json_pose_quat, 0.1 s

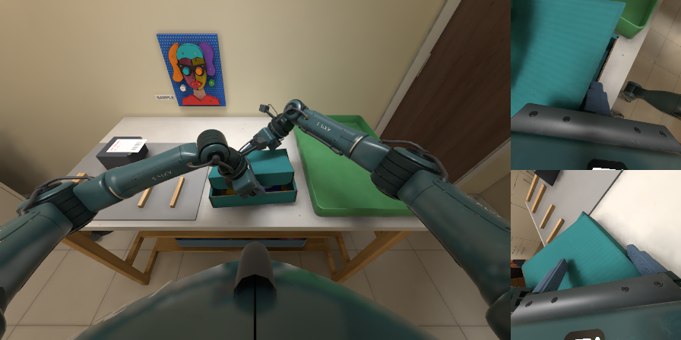R 593 22 89, -2 69 -72, 81 -41 -42, 110. L 433 -15 84, 13 -49 -86, -96 -26 0, 0. Base. Head 0 46. Camera 110 0 500, 70 0 -72, 0 -100 0
{"right": {"position": [0.593, 0.022, 0.089], "rotation": [0.338, -0.825, -0.423, -0.161], "gripper": 0.110}, "left": {"position": [0.433, -0.015, 0.084], "rotation": [0.160, 0.767, -0.585, 0.210], "gripper": 0.000}, "base": [0.000, 0.000, 0.000], "head": [-0.001, 0.799]}

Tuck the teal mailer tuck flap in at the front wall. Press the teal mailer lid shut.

{"right": {"position": [0.590, 0.023, 0.080], "rotation": [0.337, -0.827, -0.423, -0.156], "gripper": 0.108}, "left": {"position": [0.436, -0.014, 0.083], "rotation": [0.164, 0.774, -0.570, 0.223]}}
